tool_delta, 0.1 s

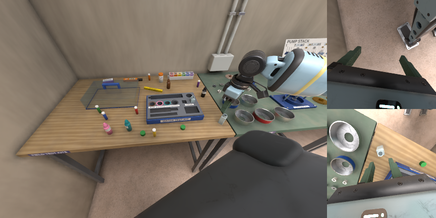R 296 363 369, -1 100 1, -74 0 -68, 40. L -194 919 -331, -14 94 30, 96 21 -19, 110. Base. Camera 1269, 0 71 70, 100 0 0

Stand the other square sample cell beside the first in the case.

R516498519499500495500 L500500500
